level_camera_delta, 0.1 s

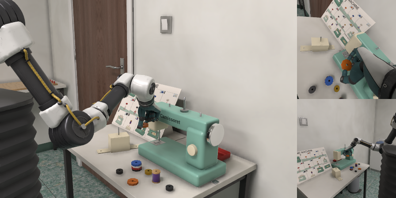R -18 392 1091, -13 99 5, 36 0 93, 22, tips 17 21 107, 17 72 107, 6 45 62, -10 43 56, -22 42 51. Base. Camera 559, 0 24 97, 100 -1 0

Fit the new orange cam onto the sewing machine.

R528455493499514500485t500508498i501492498m500500500r500500500l501499500 B500500500
